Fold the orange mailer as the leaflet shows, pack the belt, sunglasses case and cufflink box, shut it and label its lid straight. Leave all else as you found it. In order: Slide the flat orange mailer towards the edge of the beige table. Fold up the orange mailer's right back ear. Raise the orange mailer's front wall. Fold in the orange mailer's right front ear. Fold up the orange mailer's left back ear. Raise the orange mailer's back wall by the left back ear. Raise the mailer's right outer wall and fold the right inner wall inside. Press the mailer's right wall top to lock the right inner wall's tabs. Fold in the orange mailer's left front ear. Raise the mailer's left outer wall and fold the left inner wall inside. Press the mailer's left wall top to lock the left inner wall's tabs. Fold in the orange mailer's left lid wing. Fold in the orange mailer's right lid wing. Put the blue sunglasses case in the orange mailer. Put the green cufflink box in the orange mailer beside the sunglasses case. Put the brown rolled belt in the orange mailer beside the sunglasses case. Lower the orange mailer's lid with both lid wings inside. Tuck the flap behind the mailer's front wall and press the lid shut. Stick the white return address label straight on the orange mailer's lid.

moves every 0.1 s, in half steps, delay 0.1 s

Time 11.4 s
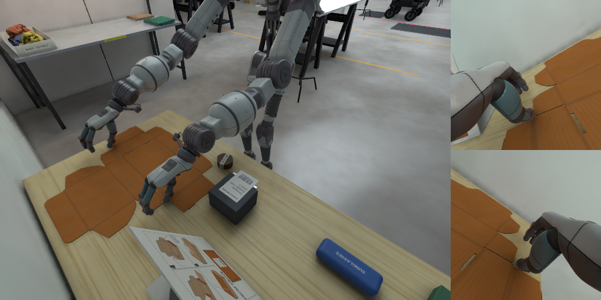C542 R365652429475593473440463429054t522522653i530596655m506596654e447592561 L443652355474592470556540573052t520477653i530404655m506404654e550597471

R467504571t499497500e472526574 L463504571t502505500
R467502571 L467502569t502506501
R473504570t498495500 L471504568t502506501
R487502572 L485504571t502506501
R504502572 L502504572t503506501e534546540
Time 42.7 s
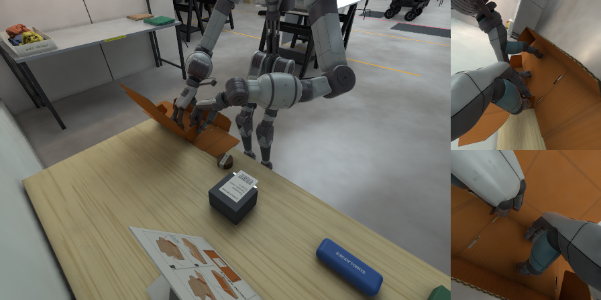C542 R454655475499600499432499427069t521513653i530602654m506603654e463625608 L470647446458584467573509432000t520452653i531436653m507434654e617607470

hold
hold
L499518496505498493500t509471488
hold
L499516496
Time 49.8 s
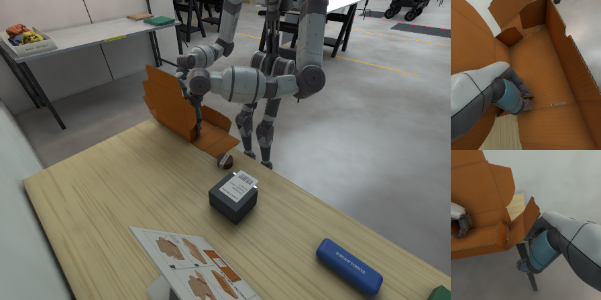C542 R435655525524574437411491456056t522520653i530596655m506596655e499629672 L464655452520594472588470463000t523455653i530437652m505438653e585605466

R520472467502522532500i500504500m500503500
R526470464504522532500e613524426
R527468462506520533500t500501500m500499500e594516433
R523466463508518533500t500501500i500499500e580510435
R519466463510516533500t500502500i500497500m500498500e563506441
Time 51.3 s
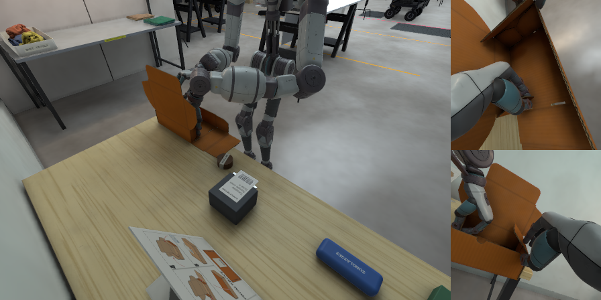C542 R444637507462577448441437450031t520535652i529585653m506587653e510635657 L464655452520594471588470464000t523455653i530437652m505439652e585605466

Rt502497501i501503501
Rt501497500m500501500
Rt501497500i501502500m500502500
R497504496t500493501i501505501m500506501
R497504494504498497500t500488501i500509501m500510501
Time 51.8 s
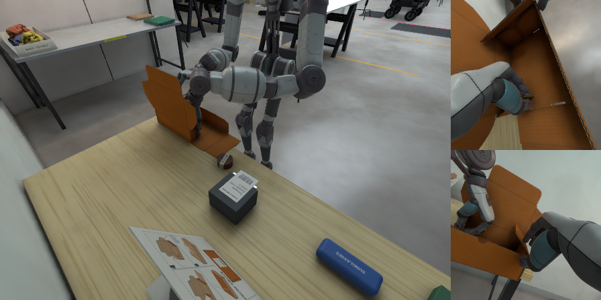C542 R444637506463577447441437450039t521530652i529590654m506589654e508635658 L464655452520594471588470464000t523455653i530437652m505439652e585605466

R495504491507496493500t500487500i500510500m500510500
R492504487511496489500t500490500i500508500m500507500
R492502485512496486500t500493500i501505500
R494504487513492490500i501503500
R498504488512482496500
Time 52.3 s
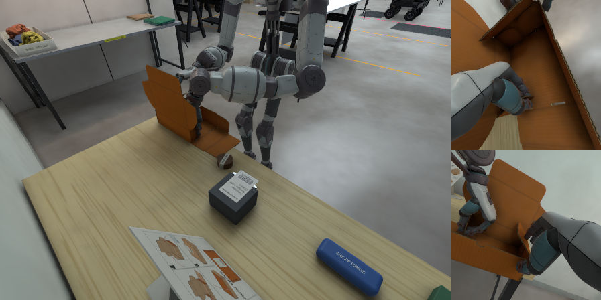C542 R443637504471583452438445444066t521514653i529602655m506600655e499634656 L464655452520594471588470464000t523455653i530437652m505439652e585605466

R503506490510474501500t501499500
R503506492510470503500t501500500i501498500
R503504490510470503500t501503500i501498500m500499500
R503504490512470502500t500508500i500495500m500498500
R501504492510476503500t500511499i500494500m500497499
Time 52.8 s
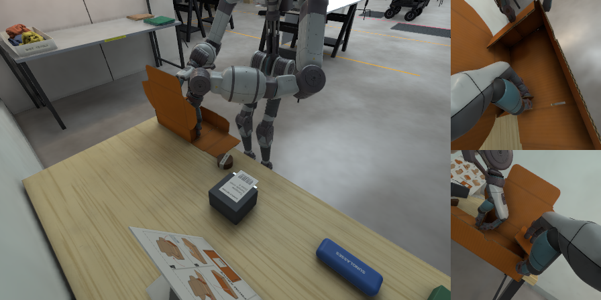C542 R445638502479587454455450426068t521514653i530604655m506600655e477627660 L464655452520594471588470464000t523455653i530437652m505439652e585605466

hold
Rt500506500m500498500
R500502498500498498500t500504500i500496500m500498500
Rm500498500
Rt500502500m500498500
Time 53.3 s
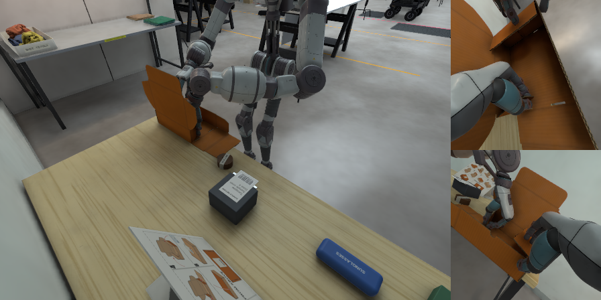C542 R446638502482588455461452421057t521521653i530600655m506596654e467622661 L464655452520594471588470464000t523455653i530437652m505439652e585605466

R499504494506496499500
R501506492516486498500t500499500i500499500m500502500e432466487
R501508492522478497500t500496500i500501500m500505500e405446480
R499510490526474495500t500495500m500506500
R501512490526474495500t500495500i501502500
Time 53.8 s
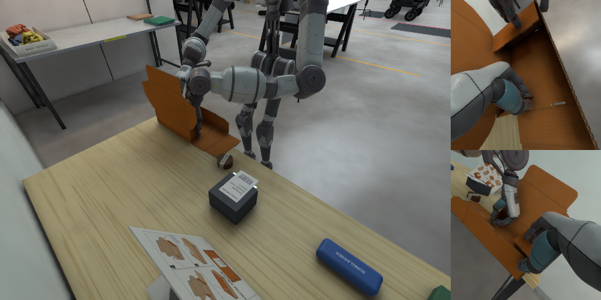C542 R446639501488592464470461413060t521519653i529599655m506598654e456616659 L464655452520594471588470464000t523455653i530437652m505439652e585605466

R501512490526476495500t500496500m500502501
R501512490527478494500m500501501
R498514488530484498500
R498516488532490500500t500501500
R499518490534496499500
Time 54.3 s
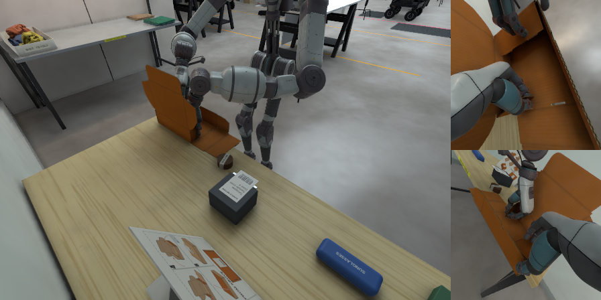C542 R447642500494599486487485402067t521514653i530601655m506601654e438604648 L464655452520594471588470464000t523455653i530437652m505439652e585605466

R497514492530500500500
hold
hold
hold
Rm500499500
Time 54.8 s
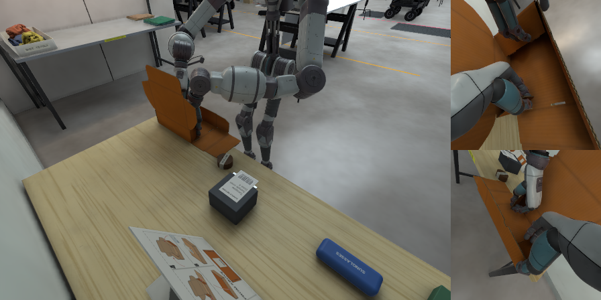C542 R447644500494600502488501401066t522515653i530601655m506602655e434603637 L464655452520594471588470464000t523455653i530437652m505439652e585605466

R498504502502492500500t500498500i500502500m500502500
R500506514502478500500
R497506521502468500500t500497500i500503500m500503500
R491506521500464498500
R488506516497464494500t500498500
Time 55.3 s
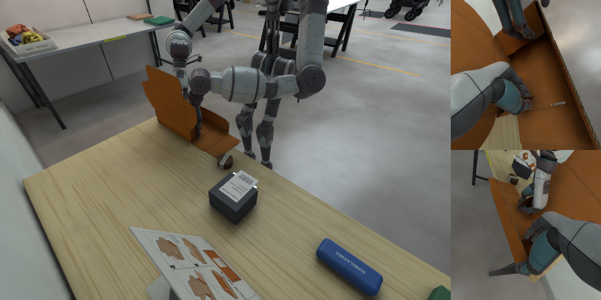C542 R447645503493600501505502400072t521513653i530603655m506606655e431599640 L464655452520594471588470464000t523455653i530437652m505439652e585605466

R485508512495464493500
R483508506491464493500t500501500i500498500m500497500
R484510500489466491500t500503500i500499500m500499500
R484514498487466490500t500507500i499496500m500498500
R483516494486466488500
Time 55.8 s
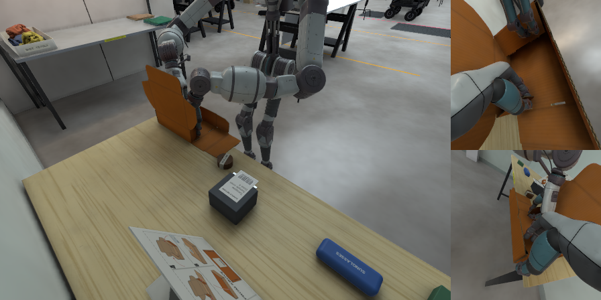C542 R444646505499600492537493408071t522513653i530603655m506607654e426591645 L464655452520594471588470464000t523455653i530437652m505439652e585605466

R483516492488466487500
R485516492488468487500i500499500
R487518490488468487500
R487520490488466487500t500504500i500496500m500496500
R489516491490472489500
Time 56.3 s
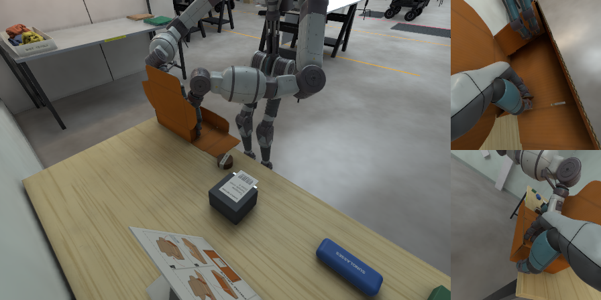C542 R441649503514597481562477425064t522518653i529600655m506605654e425592642 L464655452520594471588470464000t523455653i530437652m505439652e585605466

R495510493495486495500t500504500i500496500m500496500
R497508496t500504500i500496500m500497500
Ri500496500m500497500
Rt500503500i500495500m500497500
Rt500503499m500497499
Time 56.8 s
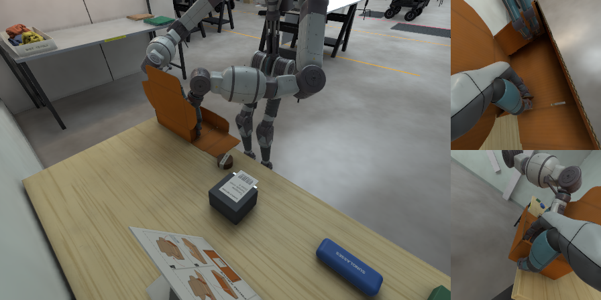C542 R441650502519596479568472433054t522524653i530597655m506600655e426594638 L464655452520594471588470464000t523455653i530437652m505439652e585605466

Rt500498500i500501500m500497500
R498504498503500504500i500501500m500495500
R498504498504500503500
R497504496506500503500t500503500i500497500m500499500
R497506496507500505500t500506499i500495499
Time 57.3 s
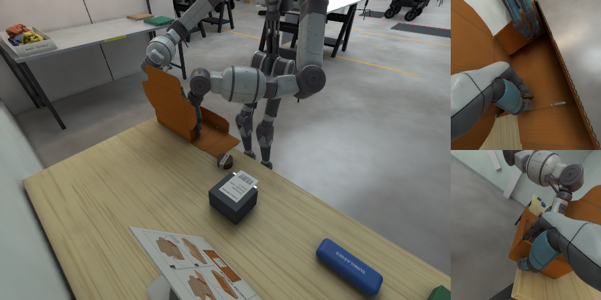C542 R441651502517597481569474432053t522523653i530597655m506596655e426594637 L464655452520594471588470464000t523455653i530437652m505439652e585605466

R498506498505500505500m500499499
R500504498505500505500t500505500i500495500
R500502498509500509500t500503500i500496500
R499502496514500512500m500499500
R501500496518500518500t500503499i500496499m500498500
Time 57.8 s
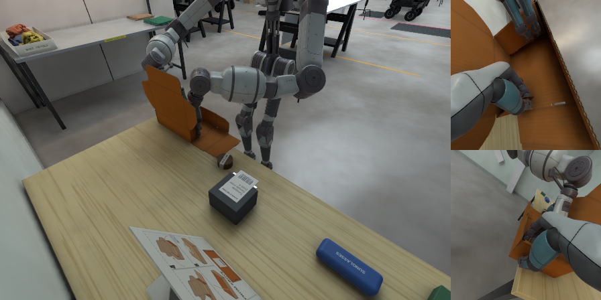C542 R441651502511599487570484431046t522528653i530593655m506595654e424592635 L464655452520593471588470464000t523455653i530437652m505439652e585605466

R501500496523500521500
R501500494523500523500t500503500
R499500496523500523500i500497500e483478460
R499500496521502521500
R499500496518502518500i500497500m500498500
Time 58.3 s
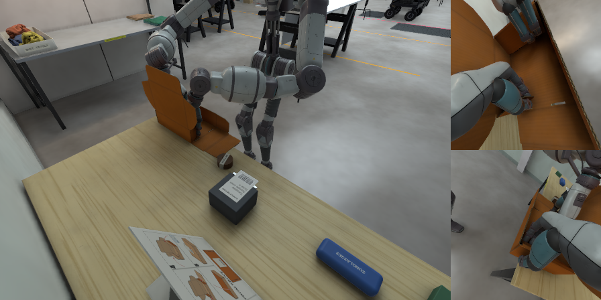C542 R440651502491599507571511430041t522531653i530591654m506594654e420587626 L464655452520593471588470464000t523455653i530437652m505439652e585605466

R498500498514500512500t500502500i500496500
R496500501511502509500
R494500503507504507500i500496500m500498500
R494500503505506505500t500502499m500497500
R494500503502508502500i500496499
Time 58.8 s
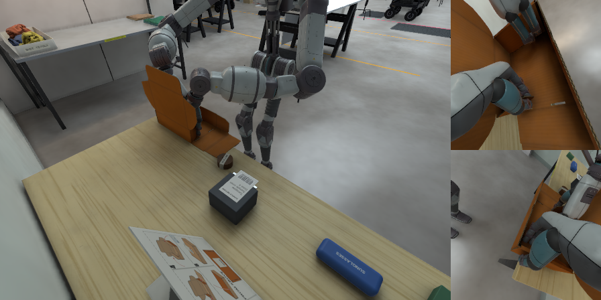C542 R440650503481597517567526430038t522533653i530590655m506593654e419585620 L464655452520594471588470464000t523455653i530437652m505439652e585605466

R494500503502508500500t500502500m500497500
R494500503500510500500
R494500501498510498500
Ri500498500
hold
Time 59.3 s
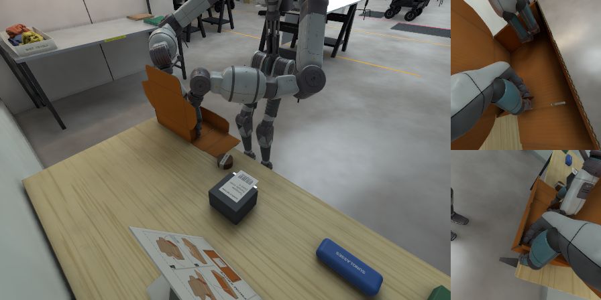C542 R439649504483597519561525425034t522535653i530587654m506592655e419585622 L464655452520594471588470464000t523455653i530437652m505439652e585605466

hold
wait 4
Rt500502500i500497500m500496500
hold
hold
Rt500502500i500497500m500496499
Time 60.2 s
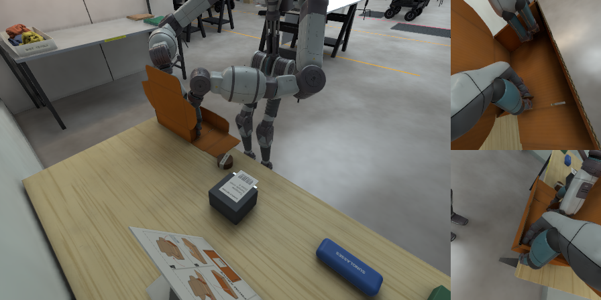C542 R439650503483597519561525425031t522537653i530585654m506590655e419585622 L464655452520594471588470464000t523455653i530437652m505439652e585605466

Rm500496499
Ri500497500
Rt499502499i500496499m500495499
hold
hold
Rt500501500
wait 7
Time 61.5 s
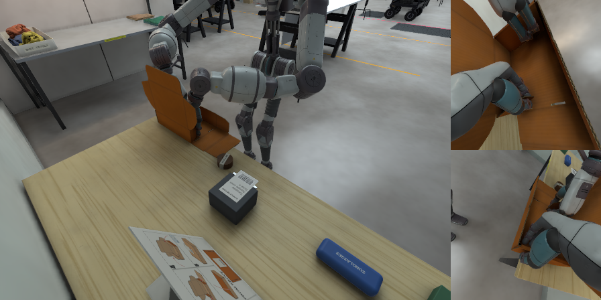C542 R439649503483597519561525425026t522539652i530583654m506589655e419585622 L464655452520594471588470464000t523455653i530437652m505439652e585605466

hold
hold
hold
R496500501
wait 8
R498500500493498495500
R498500500486496488500i500498500m500497499
R498502500484494484500i500500501m500501500
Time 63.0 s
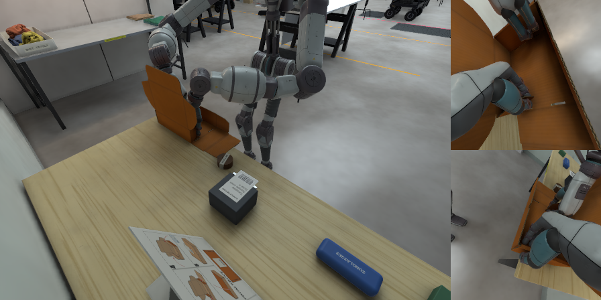C542 R439649504485598515562521425025t522539652i530582654m506587654e419585623 L464655452520594471588470464000t523455653i530437652m505439652e585605466

R498504498482494482500t501500500i500501500
R500506498482496482500t500499500m500502501
R500506498482496482500t500501500
R500508498482494482500t500501500m500501500
R500508498482494482500t500501500i500501500m500502500
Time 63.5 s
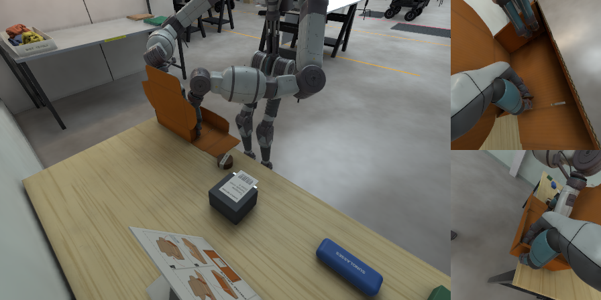C542 R439649503501600498568498426030t522536653i530584654m506589655e421587632 L464655452520593471588470464000t523455653i530437652m505439652e585605466

R501510496484494484500t500497500i500505500m500505500
R501512496484494484500i500503500m500502500
R501512494482496482500t500495499i500506500m500504499
R503512494482496484500t500490499i500509500m500505499
R501510496489496489500t500487499i500512500m500507499e509512505
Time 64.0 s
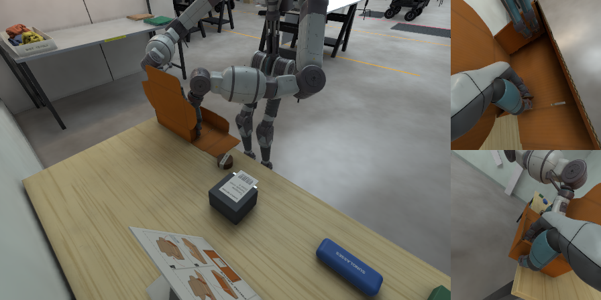C542 R440650502516597482569476432041t522530653i530590654m506593654e424592636 L464655452520593471588470464000t523455653i530437652m505439652e585605466

Rt500487500i500510500m500504500
Rt500493500i500506500
R499502496t500500501i500499501
Rt500503501i500495501
Rt500504501i500494500
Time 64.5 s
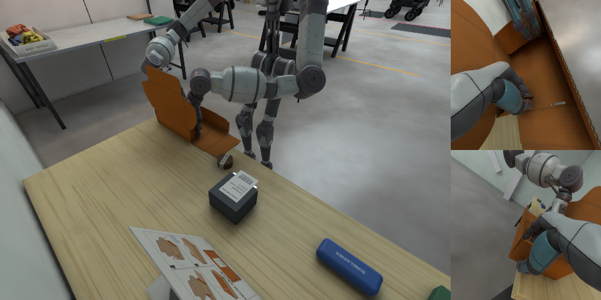C542 R441651502519596479569472434061t521518653i530600655m506598654e426594637 L464655452520593471588470464000t523455653i530437652m505439652e585605466

Rm500499501
R497504496t500501500
Ri500497500
hold
R498502498m500500499
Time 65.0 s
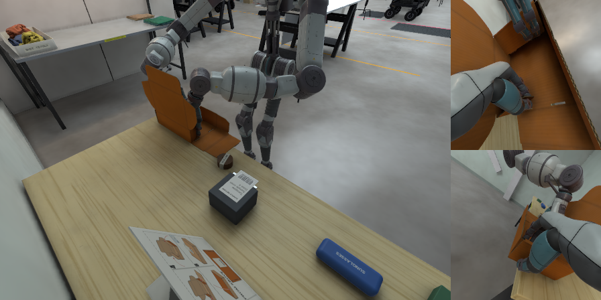C542 R441651501519596479569472434056t522521653i530596655m506598655e426594637 L464655452520593471588470464000t523455653i530437652m505439652e585605466

hold
Rt500502500i500499500m500496500
R496502499t500505500i500496500m500498500
Rt500506499i500495499m500498500
R496502501t500505499i500495499m500498499
R498502500500502500500t500504499i500495499m500497499
R498500500
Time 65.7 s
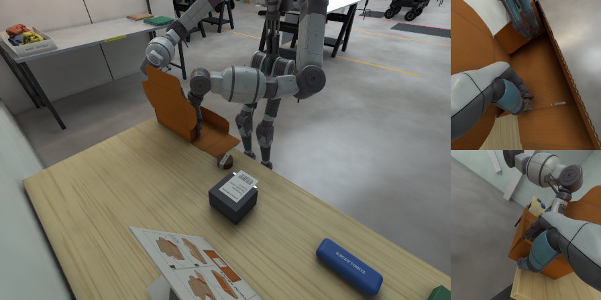C542 R440651501519596479569472434049t522525653i530593654m506595654e426594637 L464655452520593471588470464000t523455653i530437652m505439652e585605466

Rt500503500m500498500
R496500501502500500500t500505500i500496500m500498500
R496500501502500502500i500496500
R496500501504502503500t501506499i500494499m500497500
R496500501505502505500t501507499i499493499m500497500
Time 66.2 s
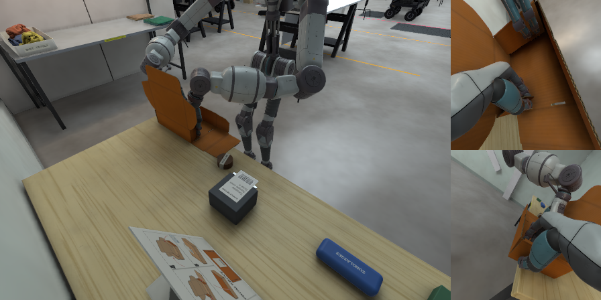C542 R440651502518596480569473433043t522528653i530591654m506592654e425593637 L464655452520593471588470464000t523455653i530437652m505439652e585605466

R496500501507500505500t501508499i499493499m500496500
R496500501509500507500t500508499i500493500
R498500498509502509500t500508499i500493499m500496500
R498498498509502509500t500509498i500492498m500496499
R496498501511502509500t500510498i500491498m500495499
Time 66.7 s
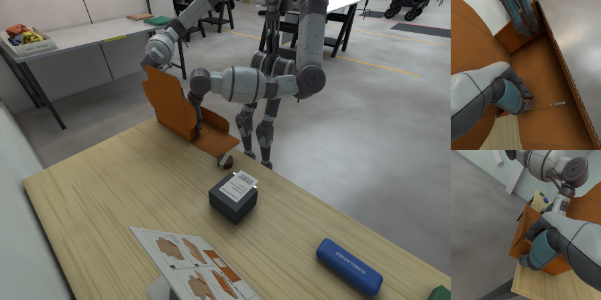C542 R439651502512598486569482430033t522533652i530586654m506588654e423591636 L464655452520593471588470464000t523455653i530437652m505439652e585605466

R496498501511504511500t500511497i500491498m500495499
R498496500511506511500t501510498i500492499
R500496500511506511500t501510498i500492499m500496500
R500496498514506512500t501510497i500492498m500496499
R499494496518506516500t501511497i500491498m500495499
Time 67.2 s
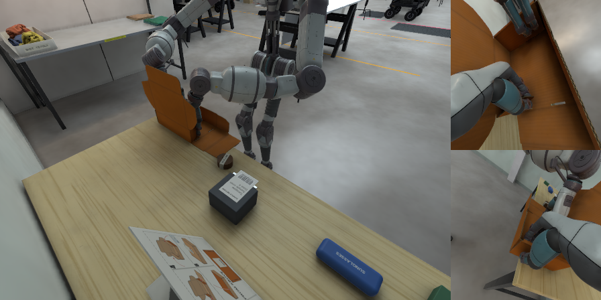C542 R438650503502600496567495426020t522540651i530579654m506583653e421588634 L464655452520593471588470464000t523455653i530437652m505439652e585605466

R501494496522508517500t501512497i499490498m500494499
R499494496518508516500t502513496i499490497
Rt502515496i499488497m500492498
Rt503517495i500488496m500491497
Rt503518494m500490497
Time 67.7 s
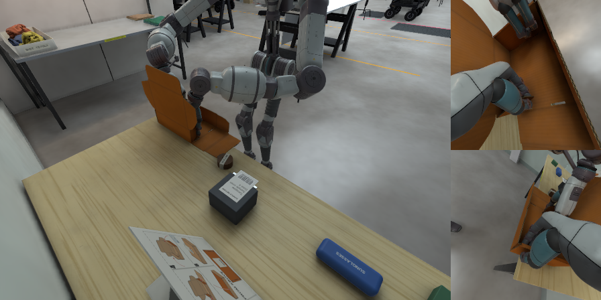C542 R438649503490599510563514423018t521541652i529577654m506582654e419585628 L464655452520594471588470464000t523455653i530437652m505439652e585605466

Rt503519494i500487496
Rt503520494i500486496m500489497
hold
Rt503521492i499486495m500489496
Rt503522492i499485495m500490497
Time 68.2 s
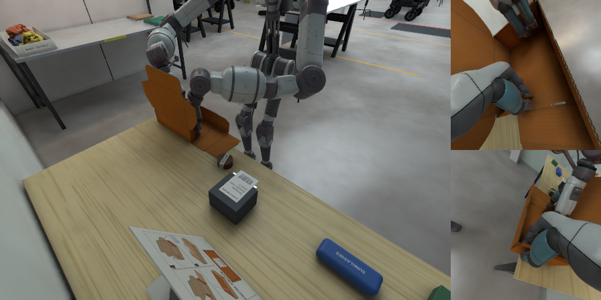C542 R438649504490599510563514423013t521543652i530574654m506579654e419585628 L464655452520594471588470464000t523455653i530437652m505439652e585605466

Rt503523492m501490497
Rt503522492i500487495
Rt503523491i500487495m501491497
R501498496498500498500t503524490i500485494
R502496498496500497500m500490496
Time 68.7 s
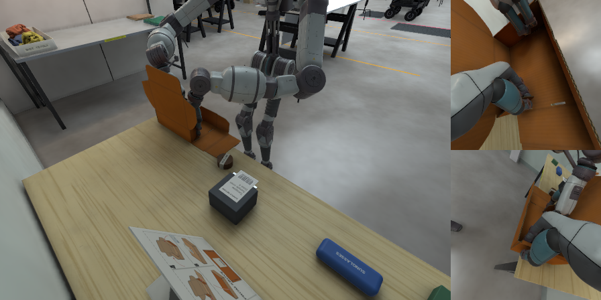C542 R438649504490599510563514423005t522547651i530570653m506574653e419585628 L464655452520594471588470464000t523455653i530437652m505439652e585605466

R500496498495500495500t502525490
R499496496495502495500
hold
hold
R499498496t502523491i499486495
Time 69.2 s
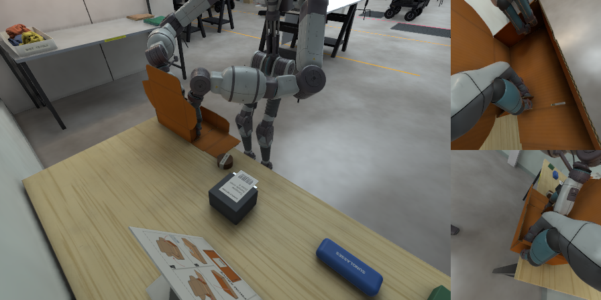C542 R438649504493600507562509422005t522547652i530570653m506574653e419585630 L464655452520594471588470464000t523455653i530437652m505439652e585605466

Rt501511496i500493498m500495498
Rt500499500i500500499m500499500
Ri500501500m500501500
hold
Rt500501499i500501500m500501499
Rt500500499i500502500m500502500
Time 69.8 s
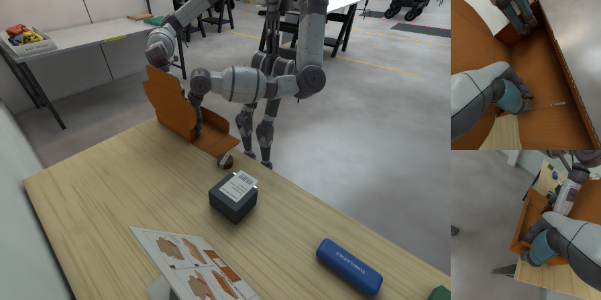C542 R438649504493600506562509422010t522543652i530571653m506575654e419585630 L464655452520593471588470464000t523455653i530437652m505439652e585605466

Rt500499499i500503500m500503500
Ri500502500m500502500
hold
Rm500499500
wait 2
R498456498t500496501i500503500m500503500e486478502
R497416496t500495501i500504500e478464503
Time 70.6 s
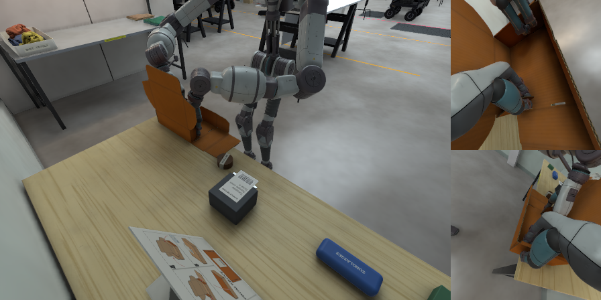C542 R438649504493600507562509422013t522542651i530574653m506577654e419585630 L464655452520593471588470464000t523455653i530437652m505439652e585605466

R493422493498512500500t500491501i500509501m500507500
R495462493498524500500t500489501i500511501m500509501
R493488493498532502500t500488501i500512501m500510501
R491496491498536502500
R489500489496538503500
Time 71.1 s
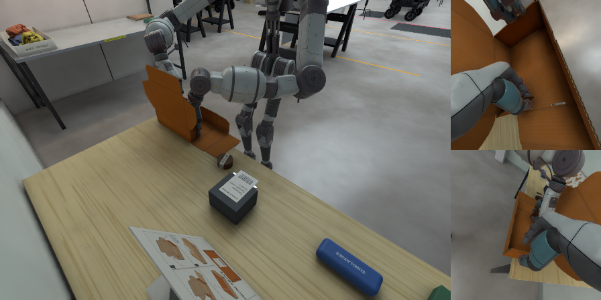C542 R437634503493600506550509414036t522530653i530586654m506587654e416580632 L464655452520593471588470464000t523455653i530437652m505439652e585605466

R490500489496538503500
R491502491497538504500
R492502489497538504500
R490502489497538504500
R490502489496538503500
